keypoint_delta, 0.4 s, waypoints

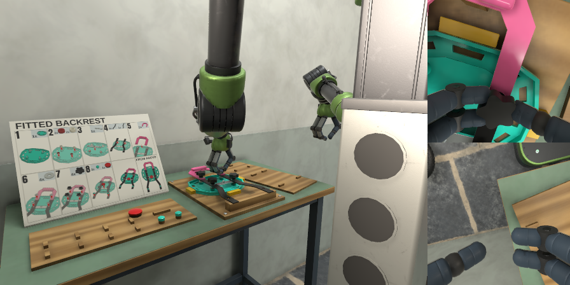R 428 188 1022, 0 100 0, -90 0 -44, 23, tips 0 -20 129, 12 20 131, -12 20 131. L 30 310 994, -1 100 -1, 69 1 72, 16, tips 0 17 127, 12 -15 130, -12 -16 129. Base. Camera 355, 0 19 98, 100 0 0

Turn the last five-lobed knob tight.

R500500500496500498504500502t500500500i500499500m500499500 L501499498496500472504500532t500485491i500515492m500513494 B500500500
